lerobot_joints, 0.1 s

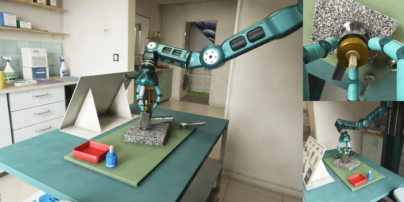R joints 6 53 48 41 -105 89, 628 7 146, 0 -1 -100, 7 -100 1, 54, tips 0 -36 152, 31 18 153, -30 17 152. Torso joints 756. Camera 266 819 371, 38 -90 -22, -92 -39 4
{"j1.pos": 6.4, "j2.pos": 52.9, "j3.pos": 48.0, "j4.pos": 40.6, "j5.pos": -105.1, "j6.pos": 89.4, "grip.pos": 37, "thumb_x.pos": 0.0, "thumb_y.pos": -36.0, "thumb_z.pos": 152.4, "index_x.pos": 30.5, "index_y.pos": 17.6, "index_z.pos": 152.8, "middle_x.pos": -30.2, "middle_y.pos": 17.4, "middle_z.pos": 152.3, "t1.pos": 755.7}

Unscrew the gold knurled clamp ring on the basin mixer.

{"j1.pos": 6.4, "j2.pos": 44.9, "j3.pos": 64.5, "j4.pos": 38.5, "j5.pos": -95.4, "j6.pos": 113.6, "grip.pos": 38, "thumb_x.pos": 0.0, "thumb_y.pos": -36.1, "thumb_z.pos": 152.3, "index_x.pos": 30.9, "index_y.pos": 17.9, "index_z.pos": 152.8, "middle_x.pos": -30.6, "middle_y.pos": 17.7, "middle_z.pos": 152.2, "t1.pos": 755.7}
